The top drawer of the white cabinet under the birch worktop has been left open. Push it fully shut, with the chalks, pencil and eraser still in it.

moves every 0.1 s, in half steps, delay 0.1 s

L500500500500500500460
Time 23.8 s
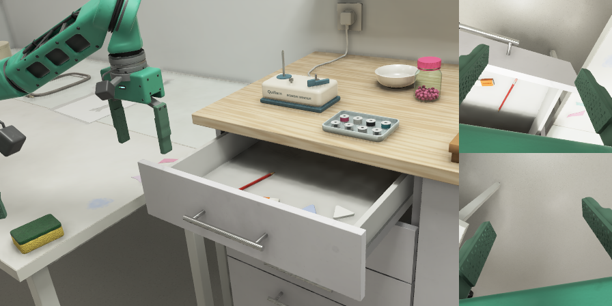C525 R412586379501600502515502401104e323555390 L449596463500600500420500560104e363564487

L497500497502500499460
L490502491505500497460
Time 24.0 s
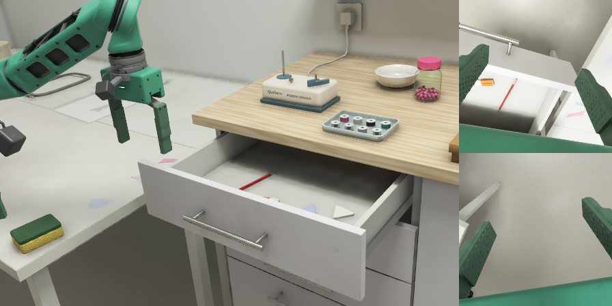C525 R412586379501600502515502401104e323555390 L449596463500600500420500560104e363564487

L483516485508500492500
L477534479514502487500
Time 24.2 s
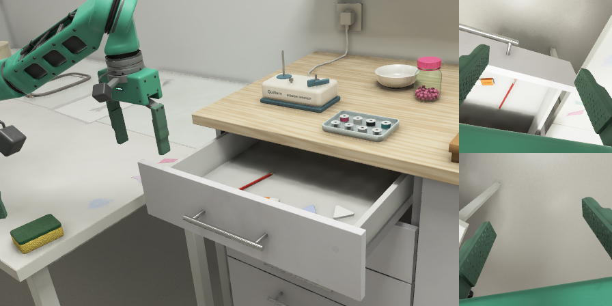C525 R412586379501600502515502401104e323555390 L448596462502600502420500560100e362565487

L476560481521502483460
L480580490526502480460
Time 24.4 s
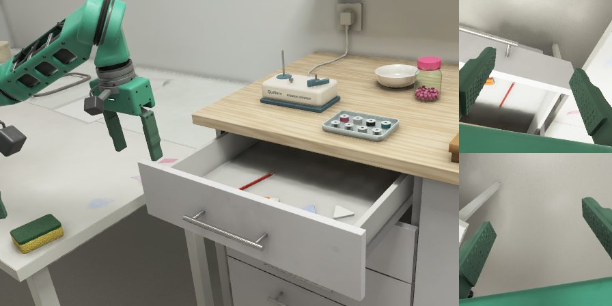C525 R412586379501600502515502401104e323555390 L445600460507600507421501561084e360568489

L489594501528502479460
L497594512529502477460
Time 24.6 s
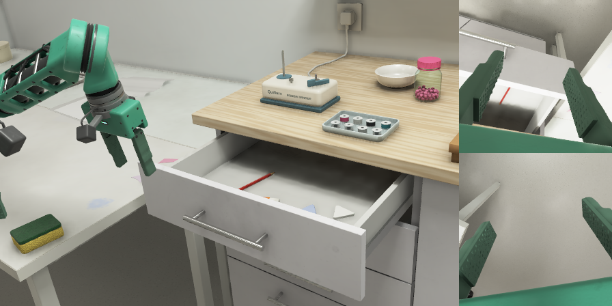C525 R412586379501600502515501401104e323555390 L444609459514598516421501561066e356572492

L506594518529502477460
L510594525529502477460
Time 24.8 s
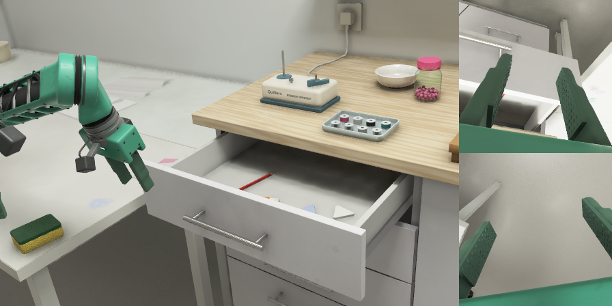C525 R412586379501600502515501401104e323555390 L443618460522594526421501562048e354575495

L518592532529502477460
L525588540529502477466
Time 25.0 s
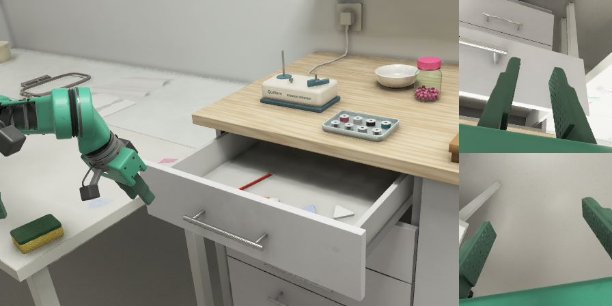C525 R412586379501600502515501401104e323555390 L445628463529589535422501562030e352578498

L531584548529502477500
L536576551529502477500
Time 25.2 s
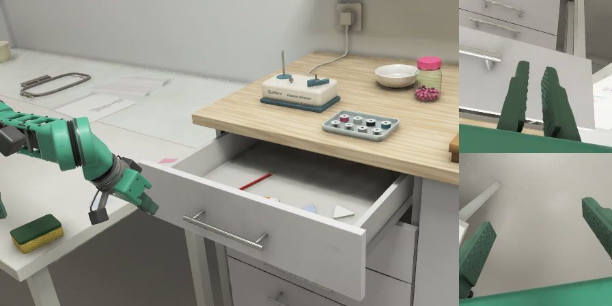C525 R412586379501600502515501401104e323555390 L447637467536583544422500563012e352580500

L538562553527500478500
L537546549522500481500
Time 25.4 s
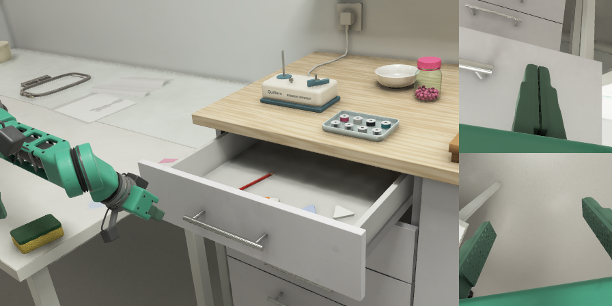C525 R412586379501600502515501401104e323555390 L451644472542575551423500564000e352582499

L531530539516500486500
L523518529513500491500
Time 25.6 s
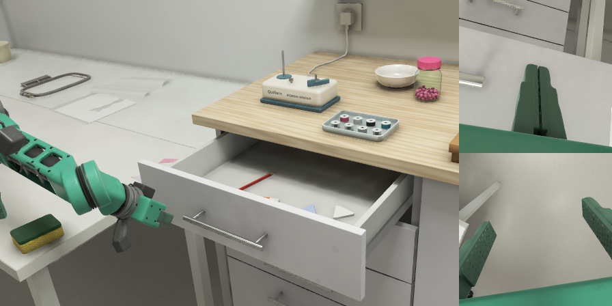C525 R412586379501600502515501401104e323555390 L455648476547568556423500564000e353583499

L514506516
L506502510502500499500
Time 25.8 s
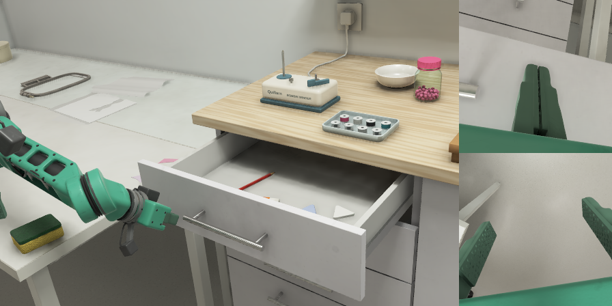C525 R412586379501600502515501401104e323555390 L457650479548565559423500564000e353584498

hold
hold
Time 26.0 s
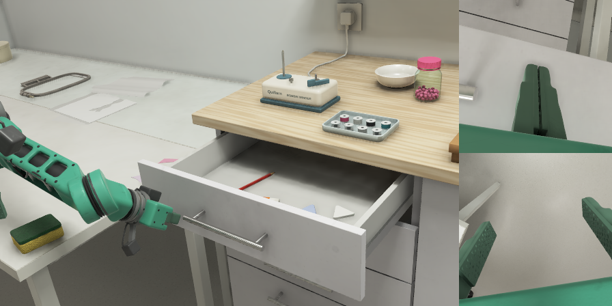C525 R412586379501600502515501401104e323555390 L457650480549565559423500564000e353584497

hold
L505500503
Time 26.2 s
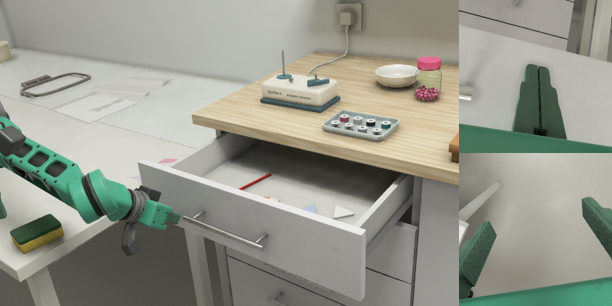C525 R412586379501600502515502401104e323555390 L457650480549565559423500564000e353584497

L510500511
L514500518
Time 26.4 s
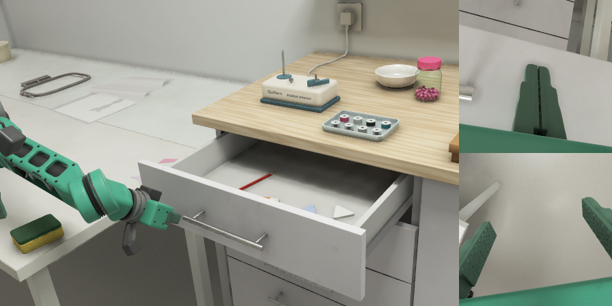C525 R412586379501600502515502401104e323555390 L458650480549565559423500564000e353584497

L517500523501500498500
L522500527
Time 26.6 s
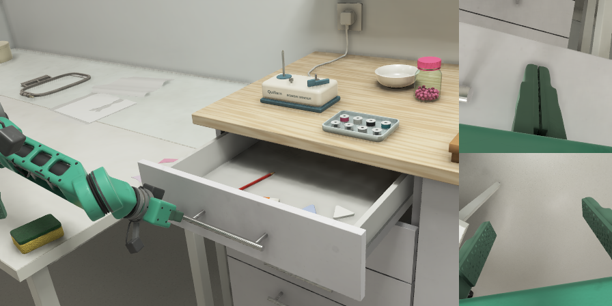C525 R412586379501600502515502401104e323555390 L459650482549565559423500564000e353584497

L530500535502500499500
L542498551505500497500
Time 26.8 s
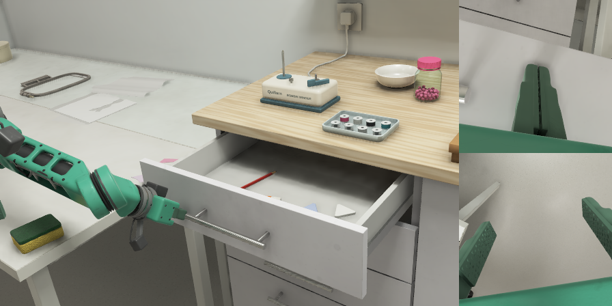C525 R412586379501600502515501401104e323555390 L461650484549564559423500564000e353584496

L551498563
L556498569503500497500
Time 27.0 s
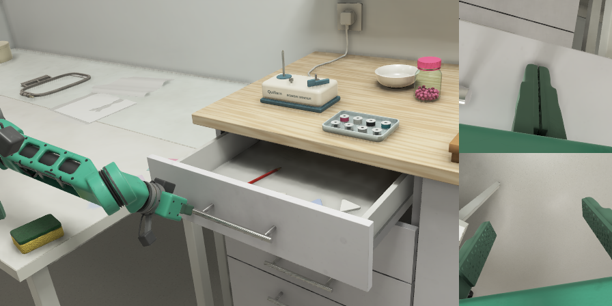C525 R412586379501600502515501401104e323555390 L465650489550563560423500564000e353585494

L560498572503500497500
L560498572505500497500
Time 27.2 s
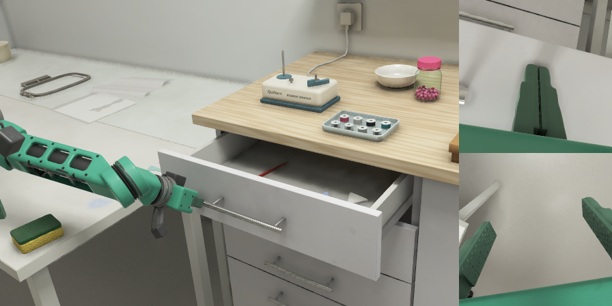C525 R412586379501600502515501401104e323555390 L471650496550562560423500564000e354585492

L560498570505500495500
L558498569
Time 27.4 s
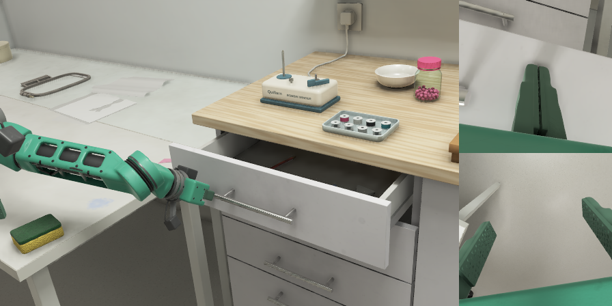C525 R412586379501600502515502401104e323555390 L476650503550561562423500564000e356586489

L558496569503500497500
L558496569505500497500
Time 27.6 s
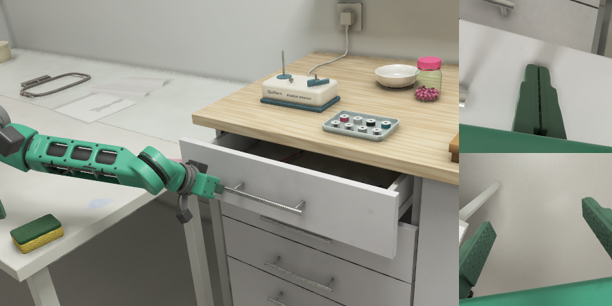C525 R412586379501600502515501401104e323555390 L482650510551559562423500564000e359587487

L558496569505500495500
L553498564
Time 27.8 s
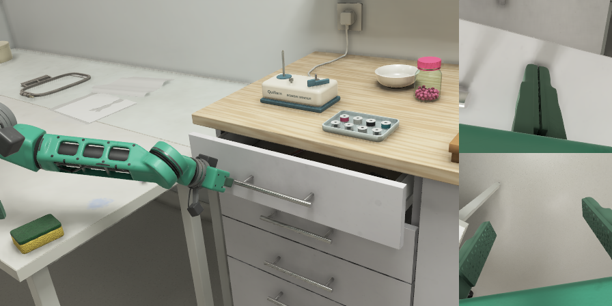C525 R412586379501600502515501401104e323555390 L488650517552557563423500564000e363588486

L548498554503500497500
L536498543
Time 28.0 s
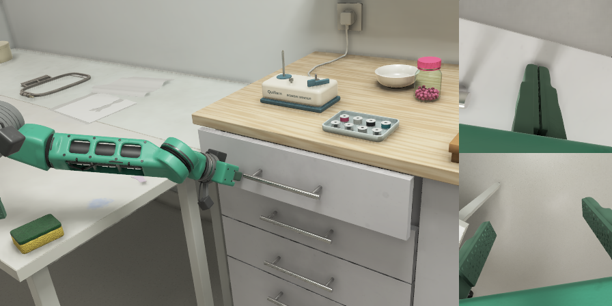C525 R412586379501600502515502401104e323555390 L493650523553556564423500564000e368588485

L529498532
L520498524501500498500
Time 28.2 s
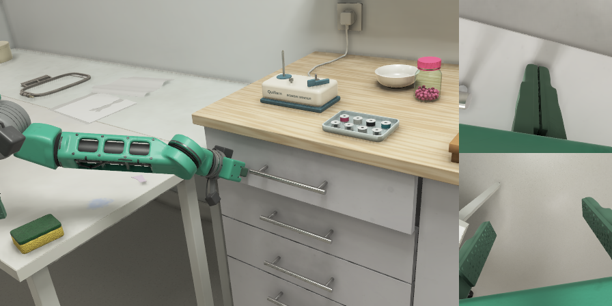C525 R412586379501600502515502401104e323555390 L496650527553555564423500564000e371589485

L518498519
L512500516
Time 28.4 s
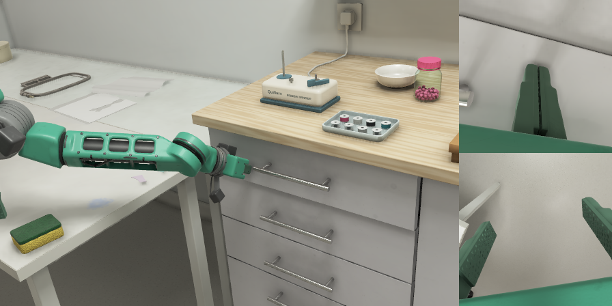C525 R412586379501600502515502401104e323555390 L498649530553555564423500564000e373589485

L509500513
L504502507
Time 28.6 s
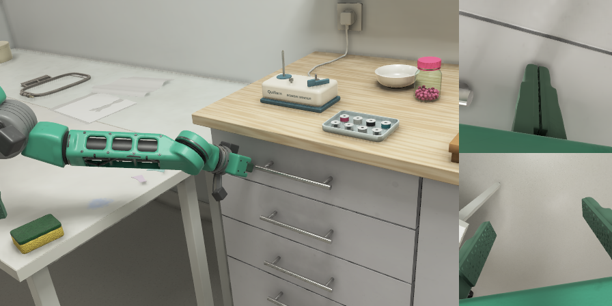C525 R412586379501600502515501401104e323555390 L500649531554555564423500564000e375589485

Le504512499
hold
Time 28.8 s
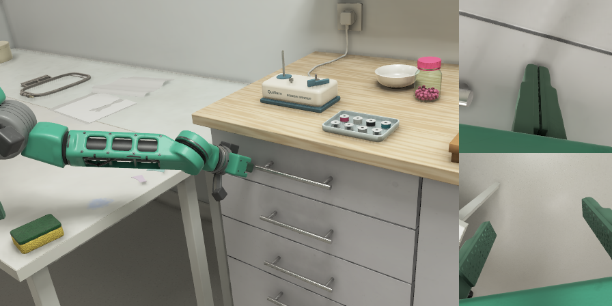C525 R412586379501600502515501401104e323555390 L500649531554555564423500564000e375589485

hold
hold
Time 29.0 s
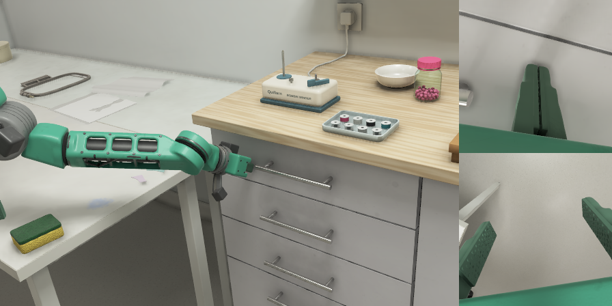C525 R412586379501600502515501401104e323555390 L500649531554555564423500564000e375589485

L499502502500500500540
L493502494499500502540
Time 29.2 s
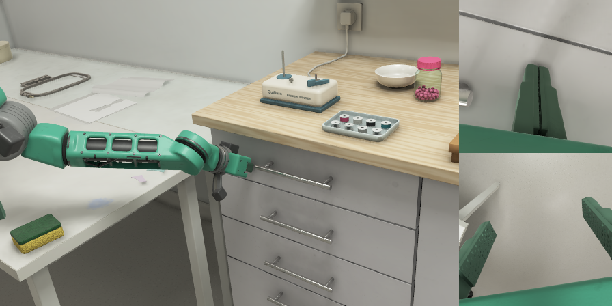C525 R412586379501600502515501401104e323555390 L500649531554555564423500564000e375589485

L481500478497500503540
L467496460497500503540
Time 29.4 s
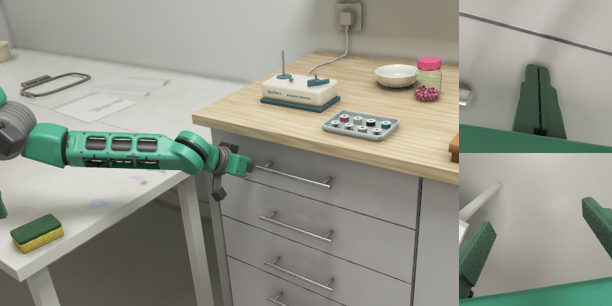C525 R413586379501600502515502401104e323555390 L499649530553555564423500564000e374589485

L453492444495500503540
L446486438495500505540
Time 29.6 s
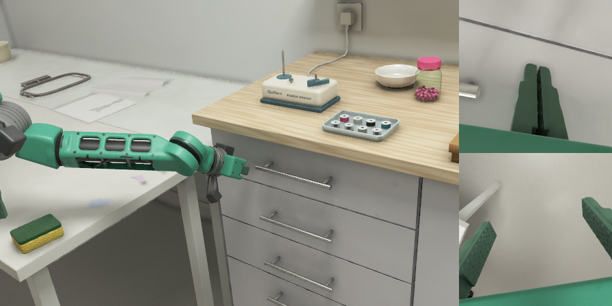C525 R412586379501600502515501401104e323555390 L495649526553556564423500564005e371589485

L447476436495500505540
L449468437495500505540
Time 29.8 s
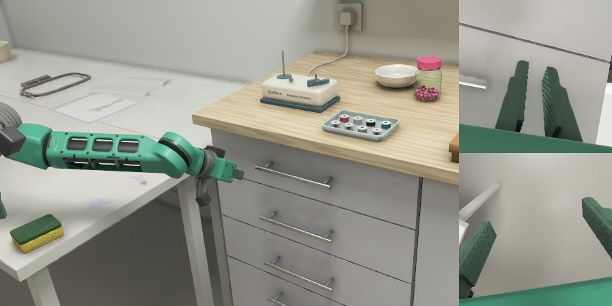C525 R412586379501600502515502401104e323555390 L490647519552559562423500564022e366589485

L451460437495500505540
L453458442495500505540
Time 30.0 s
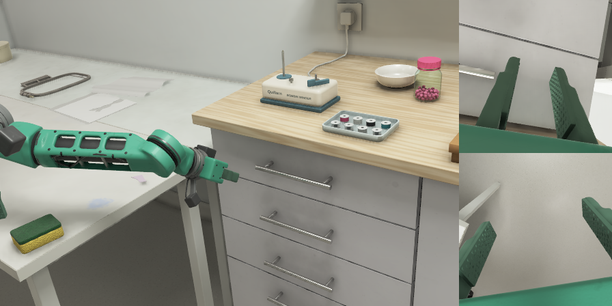C525 R412586379501600502515502401104e323555390 L485644513551560561423500564040e361588486

L459458452495500505540
L467462460495498505540
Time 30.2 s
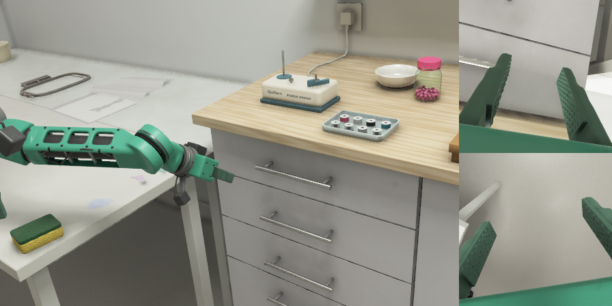C525 R412586379501600502515502401104e323555390 L480639507550562560423500564058e357587487

L478472473497498503540
L488482484499500502532
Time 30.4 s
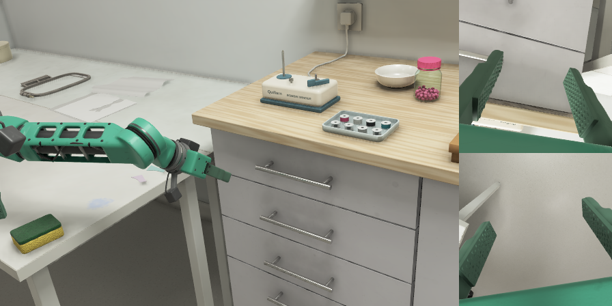C525 R412586379501600502515502401104e323555390 L477636504549564559423500564076e355585489

L494492492
hold
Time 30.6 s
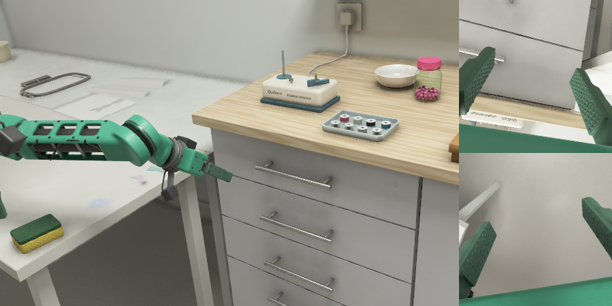C525 R412586379501600502515501401104e323555390 L476634502549564559423500564094e354585489

hold
hold
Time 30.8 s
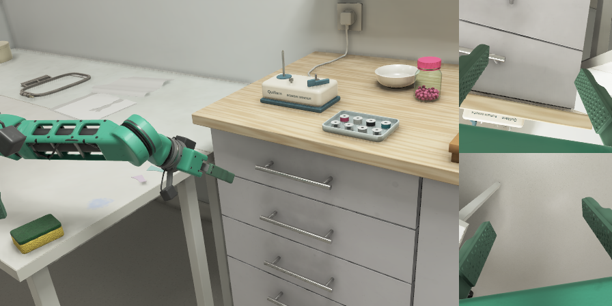C525 R412586379501600502515502401104e323555390 L476634502549564559423500564104e354585489

hold
hold
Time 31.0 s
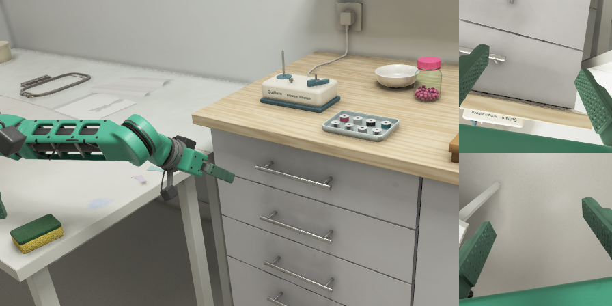C525 R412586379501600502515502401104e323555390 L476634502549564559423500564104e354585489

hold
hold
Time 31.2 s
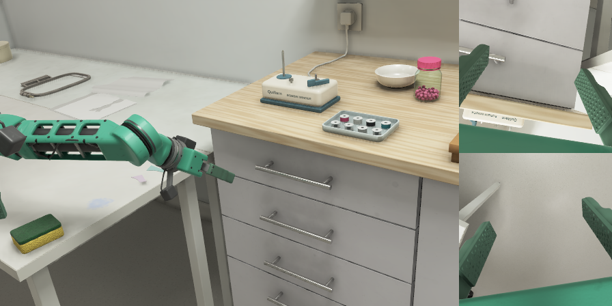C525 R412586379501600502515502401104e323555390 L476634502549564559423500564104e354585489

hold
hold
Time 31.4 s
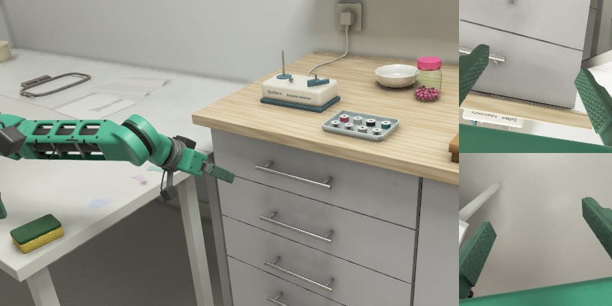C525 R412586379501600502515502401104e323555390 L476634502549564559423500564104e354585489

hold
hold
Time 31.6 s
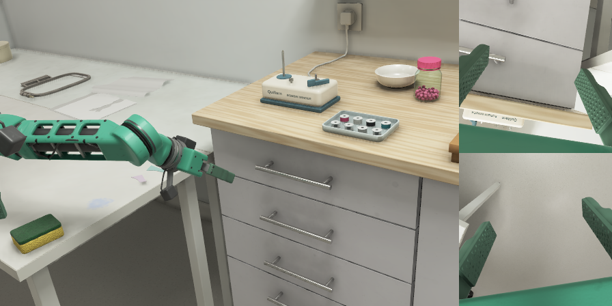C525 R412586379501600502515502401104e323555390 L476634502549564559423500564104e354585489

done
